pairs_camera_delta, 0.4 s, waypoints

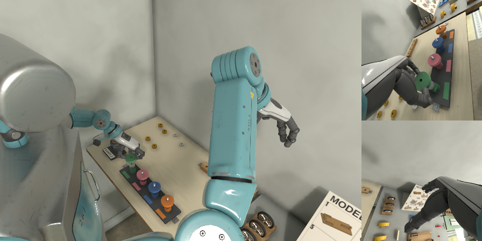R 189 51 580, -3 81 59, 98 -10 19, 96, tips 15 -12 123, 21 106 124, 4 106 125. L -216 169 1096, -3 81 58, -100 -7 4, 26, tips 16 -19 107, 16 -75 107, 6 -45 63. Base. Camera 1670, 3 -81 -59

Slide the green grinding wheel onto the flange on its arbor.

R: position x=+0 y=+0 z=+0 rotation rx=+0.0 ry=+0.0 rz=-0.1 | L: position x=+0 y=+7 z=+4 rotation rx=+0.1 ry=+0.2 rz=+0.2 grip=-15 thumb thumb_x=+1 thumb_y=-5 thumb_z=-1 index index_x=+1 index_y=+6 index_z=-1 middle middle_x=+0 middle_y=+0 middle_z=+0 | base forward=+0 left=+0 turn_left=+0.0
